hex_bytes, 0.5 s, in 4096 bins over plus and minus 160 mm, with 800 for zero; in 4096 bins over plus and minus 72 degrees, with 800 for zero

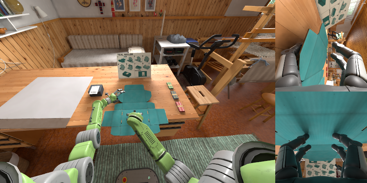R -24 690 398, -4 81 58, -100 0 -6, 62, tips 18 -39 147, 18 38 146, -18 39 147, -18 -39 147. L -153 655 626, 65 20 74, 27 -96 3, 59, tips 18 37 147, 18 -37 147, -18 -39 147, -18 37 147. Base. Head -4 45. Camera 1573, 0 71 71, 100 0 0

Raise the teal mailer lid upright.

80280280580080080081780380C7F9800813813800800800800800800657A416887236B2ACE8AA8008008008008008008008187FB800800800800800800800800
